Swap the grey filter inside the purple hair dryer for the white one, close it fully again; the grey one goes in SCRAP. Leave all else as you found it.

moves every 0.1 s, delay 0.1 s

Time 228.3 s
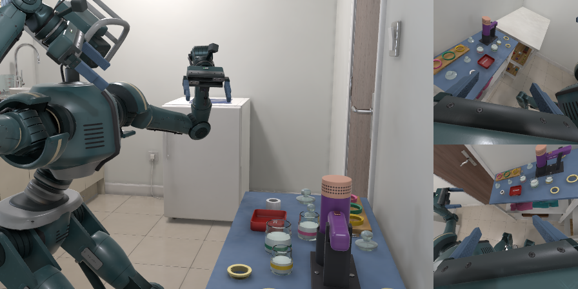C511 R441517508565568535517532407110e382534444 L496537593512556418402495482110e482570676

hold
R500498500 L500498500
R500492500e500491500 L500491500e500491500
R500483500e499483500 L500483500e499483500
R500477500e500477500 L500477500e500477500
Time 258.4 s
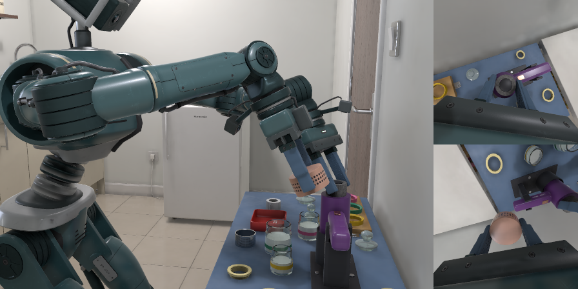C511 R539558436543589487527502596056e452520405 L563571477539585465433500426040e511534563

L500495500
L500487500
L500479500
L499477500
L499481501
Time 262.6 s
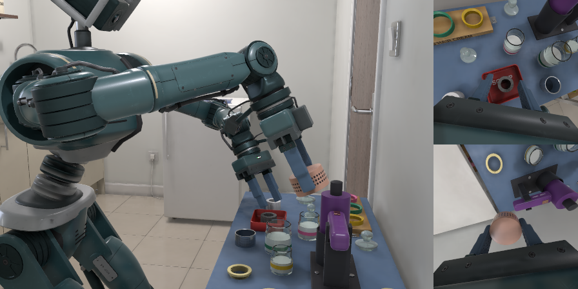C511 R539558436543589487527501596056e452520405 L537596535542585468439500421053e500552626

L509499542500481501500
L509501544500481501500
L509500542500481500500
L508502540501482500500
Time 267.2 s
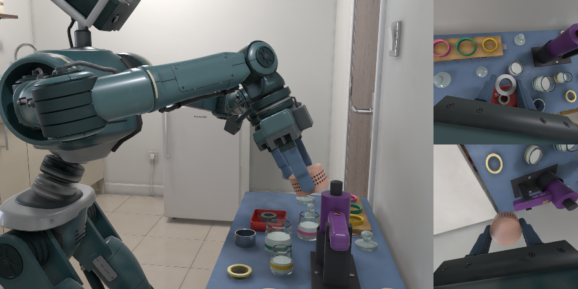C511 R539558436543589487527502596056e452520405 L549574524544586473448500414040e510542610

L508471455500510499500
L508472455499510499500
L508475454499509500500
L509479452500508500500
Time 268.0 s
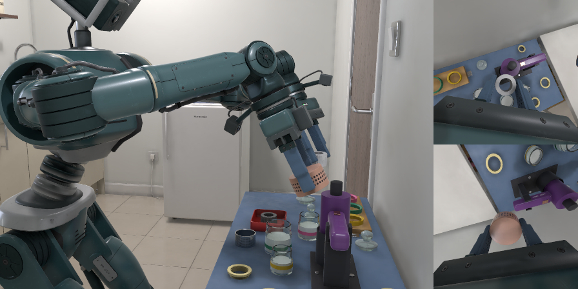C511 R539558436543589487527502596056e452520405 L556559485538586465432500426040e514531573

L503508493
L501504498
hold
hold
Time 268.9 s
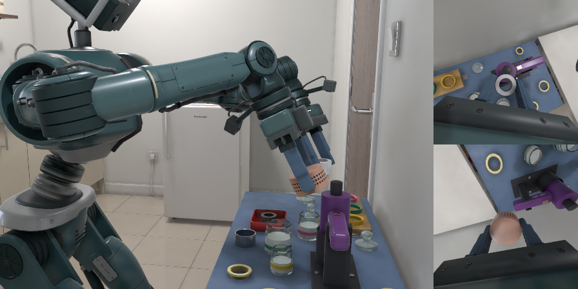C511 R539558436543589487527501596056e452520405 L557561483539585465433500426040e513532571

L513500488
L515500485
L514501487
L509502493
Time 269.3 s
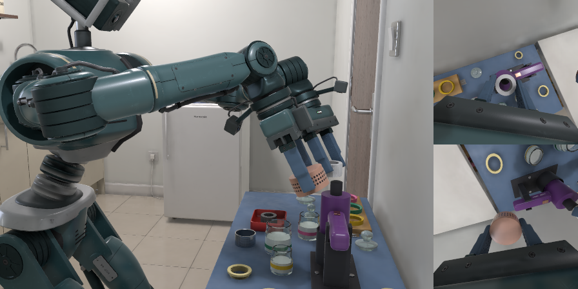C511 R539558436543589487527502596056e452520405 L562562477538586465433500426040e512530563

L503503497
L500504500
L500505500
L500505500
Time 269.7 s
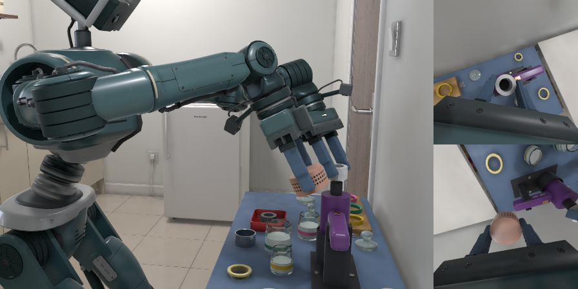C511 R539558436543589487527502596056e452520405 L563563477539585465433500426040e511531562

L500504500
L500505500
L500506500
L500504500
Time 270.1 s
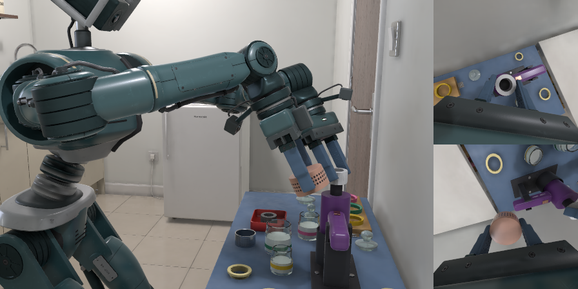C511 R539558436543589487527502596056e452520405 L563565477539585465433500426040e511532563

hold
hold
L500507500
L500512500
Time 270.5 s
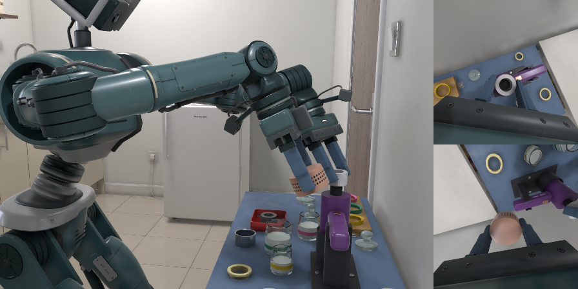C511 R539558436543589487527502596056e452520405 L563566477539585465433500426040e511532563

L500515500
L500515500
L500514500500500501500
L500512500
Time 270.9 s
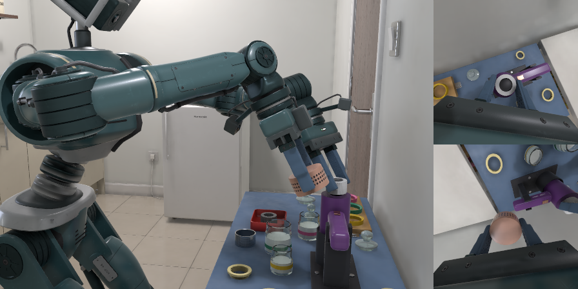C511 R539558436543589487527502596056e452520405 L563571477539585465433500426040e511535563

L500508500
L500507500
hold
hold
L500503500501500501523
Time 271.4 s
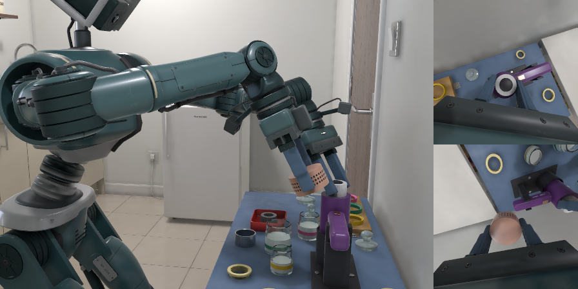C511 R539558436543589487527502596056e452520405 L563572477539585465433500426040e511535563

L500501500
L500499500
L500496500
L500489500
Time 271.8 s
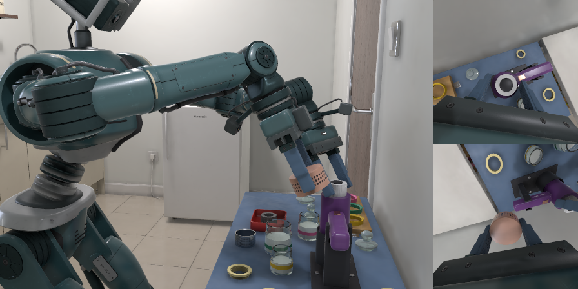C511 R539558436543589487527502596056e452520405 L563572477538586465433500426063e511535563

L499482500
L493476504
L484476509
L470485518
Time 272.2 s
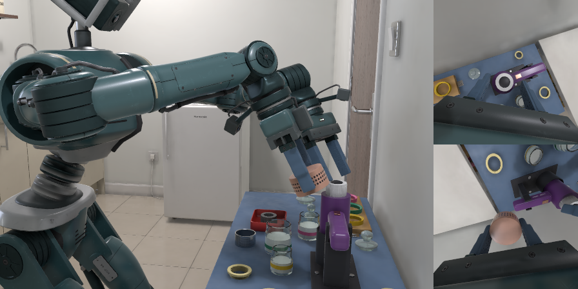C511 R539558436543589487527501596056e452520405 L560562479538586465433500426063e512531566

L458498525
L454510528500500500500
L456519527499500499500
L459530524
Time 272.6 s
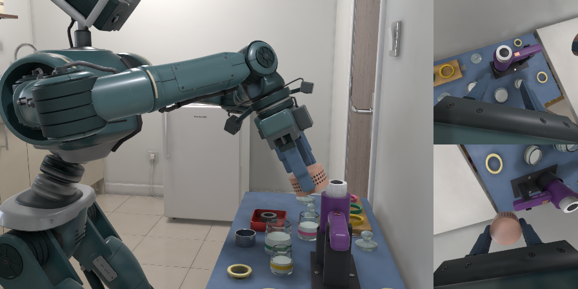C511 R539558436543589487527501596056e452520405 L541565490539585464433500426063e514536581

L464538521499500500500
L467542519499500500500
L469543517499500499500
L471544515
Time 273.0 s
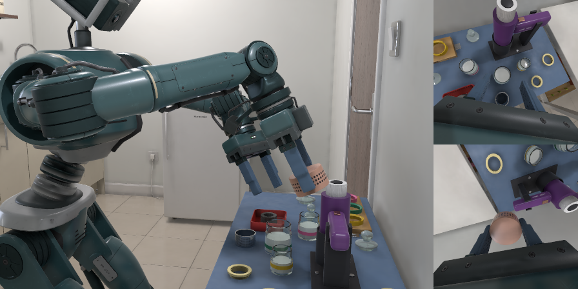C511 R539558436543589487527501596056e452520405 L527582498541583463433500426063e512547592

L475543514499501500500
L484536509
L493526504
L498515501500500500500
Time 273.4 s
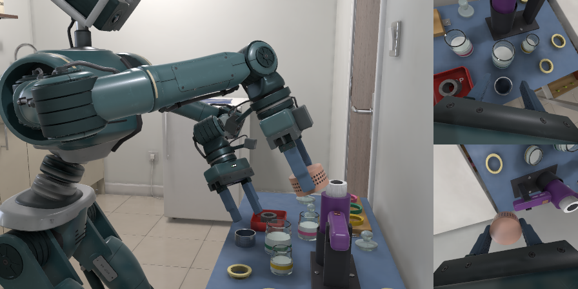C511 R539558436543589487527502596056e452520405 L519598502541583462432500427063e508556597

L500505500
hold
hold
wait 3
L500510500500500500497
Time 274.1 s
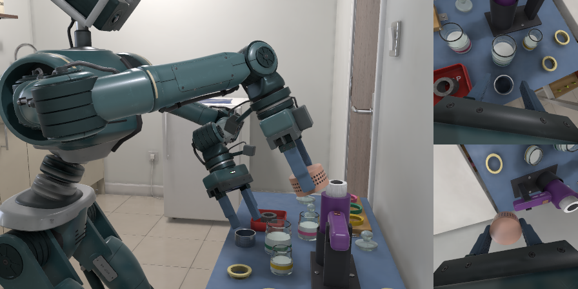C511 R539558436543589487527502596056e452520405 L519599502541583462432500427063e508557597

L500519500
L500523500
L500521500500500500497
L500513500
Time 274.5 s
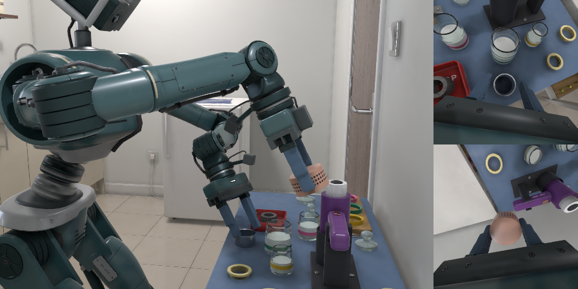C511 R539558436543589487527502596056e452520405 L519607503541583462432500427057e506561597

hold
hold
L500500500500500500497
hold
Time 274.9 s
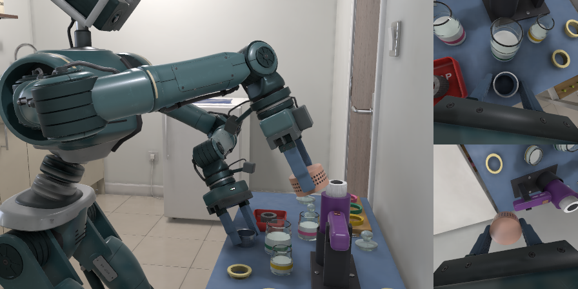C511 R539558436543589487527502596056e452520405 L519609503541583462432500427054e506562597

L500500500500500500497
hold
L500500500500500500497
hold
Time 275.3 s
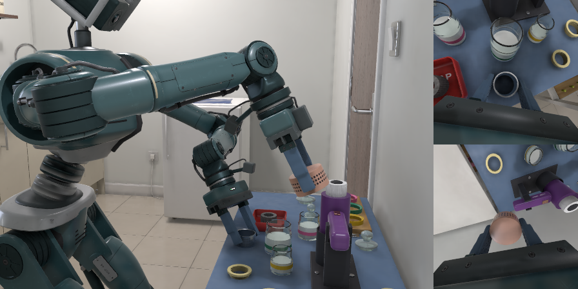C511 R539558436543589487527502596056e452520405 L519609503541583462432500427048e506562597

L500500500500500500497
hold
L500500500500500500497
hold
L500498500
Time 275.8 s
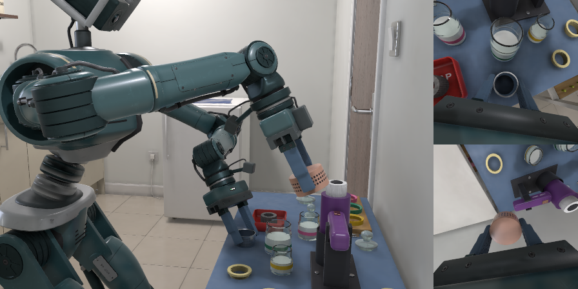C511 R539558436543589487527502596056e452520405 L519609503541583462432500427046e506562597

L500490500
L501478499
L505464498
L510454495
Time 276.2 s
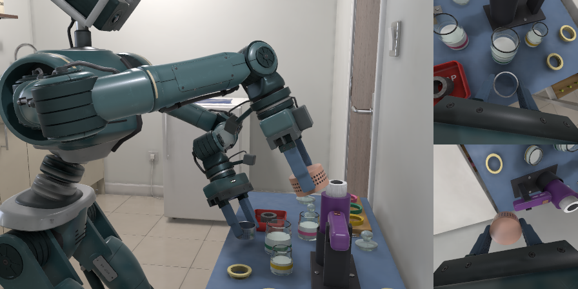C511 R539558436543589487527502596056e452520405 L520600502541583462432500426046e508558597

L516452491
L522453487e512471485
L526455485500499500500e511469484
L528457484e508473481
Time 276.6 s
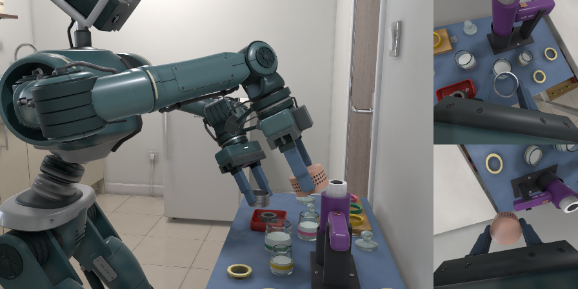C511 R539558436543589487527502596056e452520405 L529579497541583462433500426046e513546591

L531458482
L533462481500500499500
L537470478
L542479475
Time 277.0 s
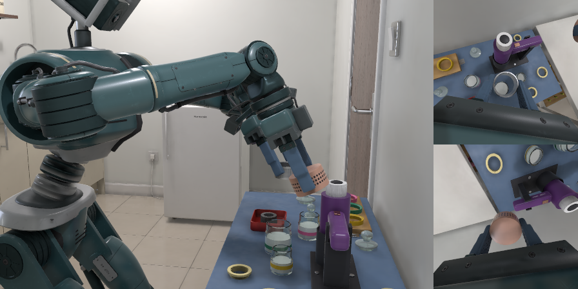C511 R539558436543589487527502596056e452520405 L544563488541583462433500426046e514535581

L545489474500500500500
L545497475
L532505482
L519510489
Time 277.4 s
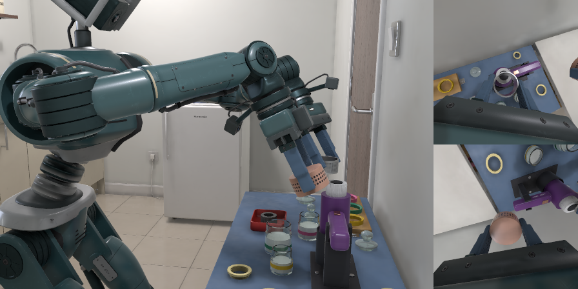C511 R539558436543589487527502596056e452520405 L561561478541583462433499426046e512531567

L509509495
hold
hold
hold
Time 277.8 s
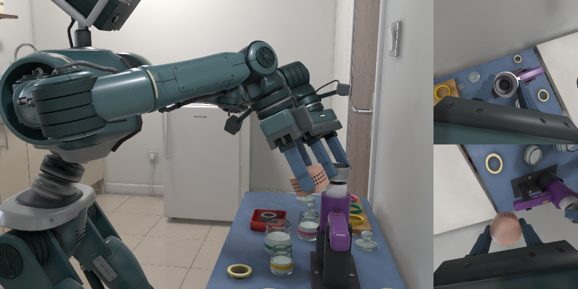C511 R539558436543589487527501596056e452520405 L563563477541583462433500426046e512532565

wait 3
L500501500
L500503500
L500503501
L500503500
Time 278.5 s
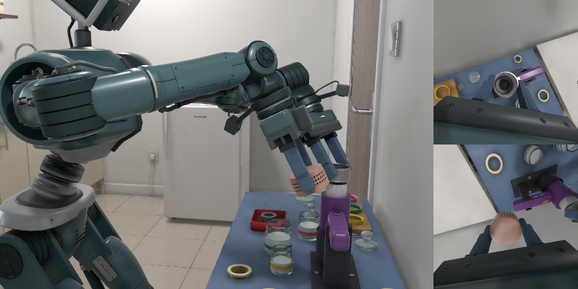C511 R539558436543589487527502596056e452520405 L563564477541583462433500426046e512532565

L500503500
L499503500
L500504500
L500504500
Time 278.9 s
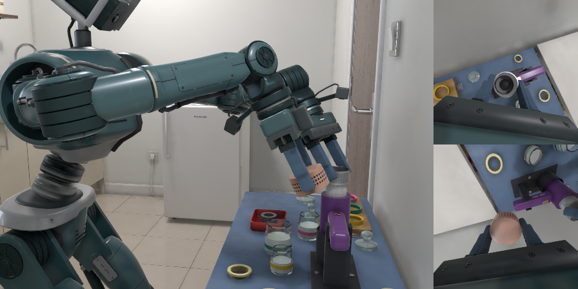C511 R539558436543589487527501596056e452520405 L563565477541583462433500426046e512533565

L500503500
hold
hold
hold
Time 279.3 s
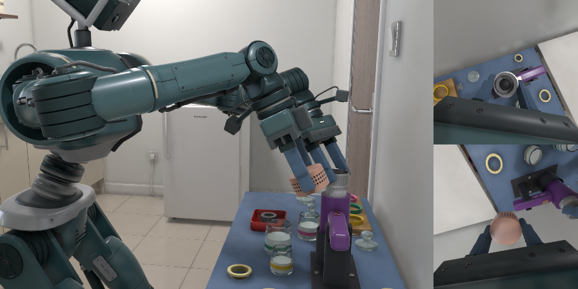C511 R539558436543589487527502596056e452520405 L563566477541583462433500426046e512533565

L500506500
L500511500
L500513500
L500511500
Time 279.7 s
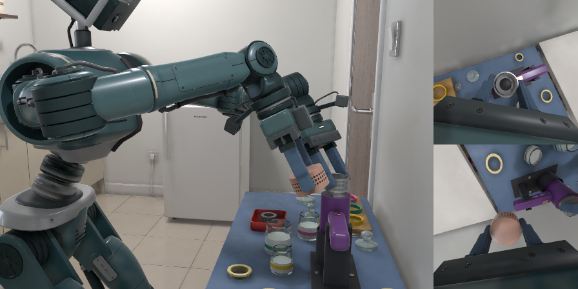C511 R539558436543589487527502596056e452520405 L563570477541583462433500426046e512535566

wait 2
L500501500
hold
L500501500500500500517
hold
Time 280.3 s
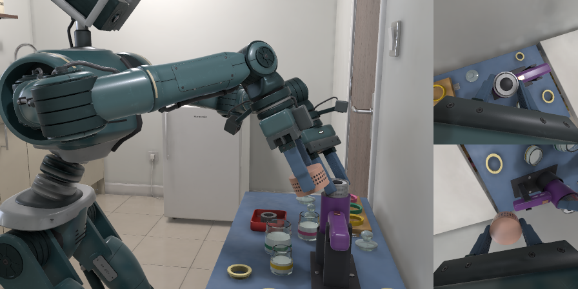C511 R539558436543589487527502596056e452520405 L563571477541583462433500426046e512536566

L500500500
hold
R501500501 L500497500
R504501508500499502500 L500489500
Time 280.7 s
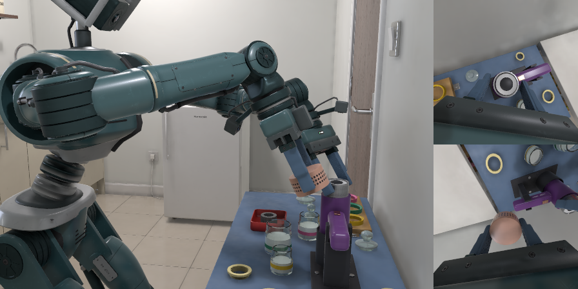C511 R539558436543589487527502596056e452520405 L563571477541583462433500426063e512536566

R509502517501497505500 L499480501
R515502529501495510500 L495475508500499500500
R519503538502493513500 L490476518501497501500
R522503544502492514500 L482482532501495501500
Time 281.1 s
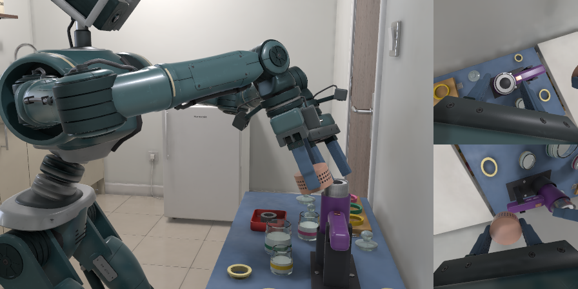C511 R544559445534594491521502598056e465518414 L561563479542583463434500425063e513531569

R523503545502492514500 L475489542501493501500
R523503545502492514500 L472493548501492502500
R522503544502492514500 L472494550501492502500
R520504538502493513500 L471494550501492502500
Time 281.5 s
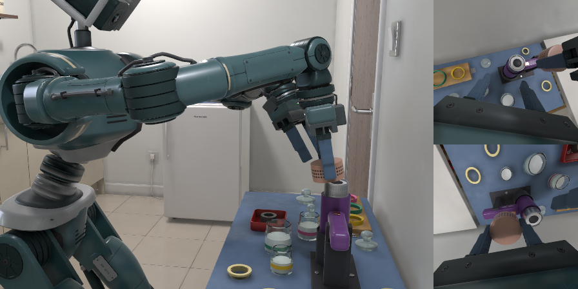C511 R554560464513599497508502600056e483517436 L551557497544584468442500419063e515532588

R516505531502494510500 L471494549501492503500
R509509519501497506500 L471494548502493503500
R504511508501499502500 L472494546502493502500
R502508501 L478495536501494502500
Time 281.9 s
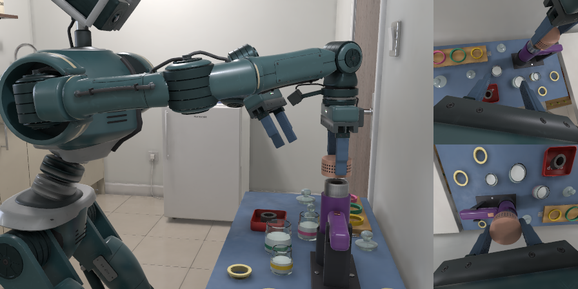C511 R560563475500600500501500600056e490518451 L539554519545586474451500413063e513532605

R501503500500500500500 L485497525501496502500
R500500500 L492499513501498501500
hold
hold
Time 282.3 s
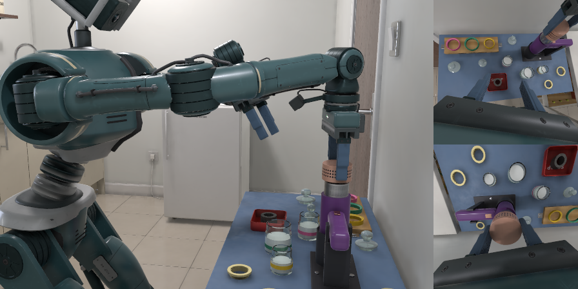C511 R560564476500600500501500600056e490518451 L533553528545586477455500410063e512531610

hold
hold
R500501500
R501503499
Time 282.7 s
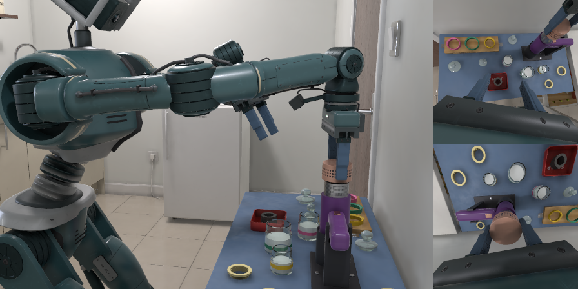C511 R560564475500600500501500600056e490518451 L533553528545587478455500410063e512531610

R501504499
R500504500
R500504501
R500504500
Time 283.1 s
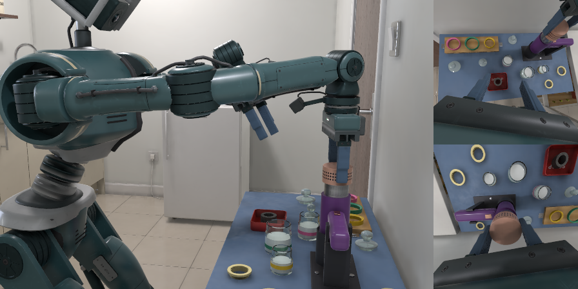C511 R561566475500600500501500600056e490519451 L533553528545587478455500410063e512531610

hold
hold
hold
R500505500
R500509500
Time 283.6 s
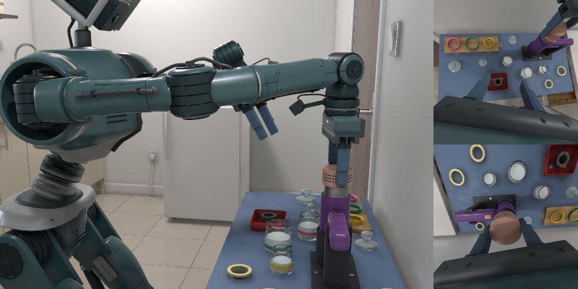C511 R561567475500600500501500600056e490520451 L533553528545587478455500410063e512531610

R500511500
R500510500
R500507500
R500502500500502500500
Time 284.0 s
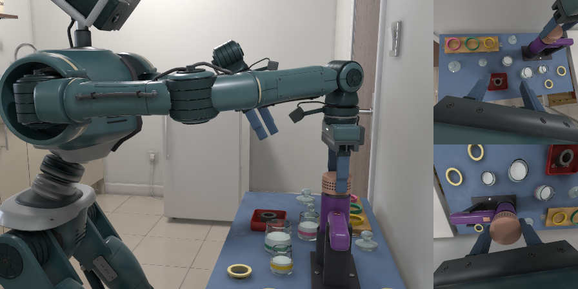C511 R561571475500600499501501600056e490521451 L533553528545587478455500410063e512531610

R500502500501513500500
R500502500501526500500
R500502500501538500500
R500502500501547500500
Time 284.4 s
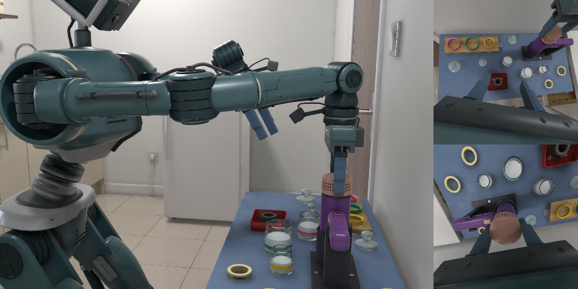C511 R561571475500600499527501596056e490521451 L533553528545587478455500410063e512531610

R500502501501551500500
R500502501501552500500
R500502501501552500500
R501502501501551500500
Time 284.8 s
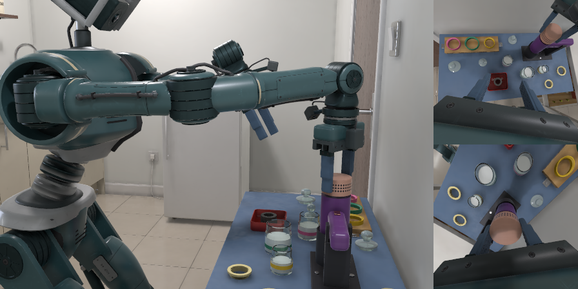C511 R560571475500600499586501552056e490522451 L533553528545587478455500410063e512531610

R501502501501551499500
R501502501501552499500
R501502501501552499500
R501502501500552499500
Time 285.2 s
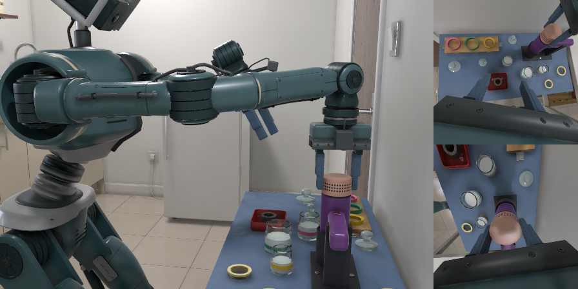C511 R560571475499600500597501478056e491522451 L533553528545587478455500410063e512531610

R501502501500552499500
R501502500500551499500
R501502500500552499500
R501502500500552500500
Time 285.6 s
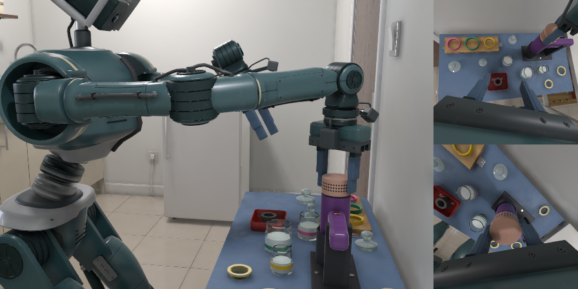C511 R560571475500600500555500417056e490522451 L533553528545587478455500410063e512531610

R501502500500552500500
R501502500500552500500
R500502500500552500500
R500502500499552500500
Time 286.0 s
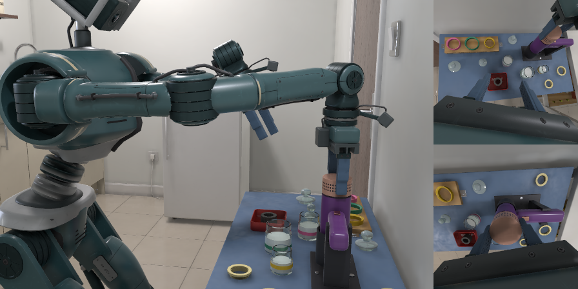C511 R561571475500600501481500402056e490522450 L533553528545587478455500410063e512531610

R500502500499552500500
R500502500500552500500
R500502500500551500500
R500502500500552501500
